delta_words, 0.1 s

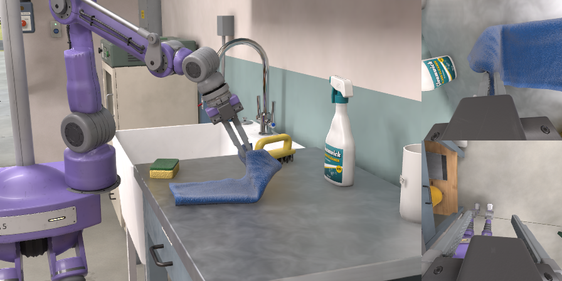R -461 217 1025, 0 100 0, -94 0 -34, 80. L 79 342 1321, 44 90 2, -89 44 -13, 8. Camera 1324, 0 23 97, 100 2 0

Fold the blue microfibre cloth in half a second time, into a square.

R right 0 L left 37 up 14 near 4 tipaway 2 cw 2 tipright 13 close 4
